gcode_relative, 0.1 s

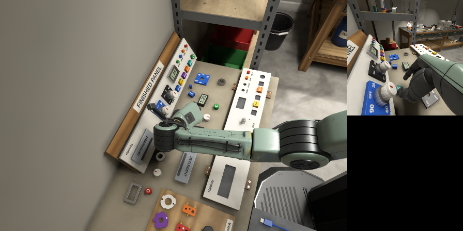R 614 -291 902, 28 -47 -84, -85 -52 1, 16, tips 19 31 148, 20 81 150, 8 53 89, -13 48 80. Camera 562 160 1646, 10 -51 -85, -99 -2 -10

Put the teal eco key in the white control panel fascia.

G91 G1 X2.0 Y0.3 Z-3.9 A0.0 B0.0 C0.0 S16.6
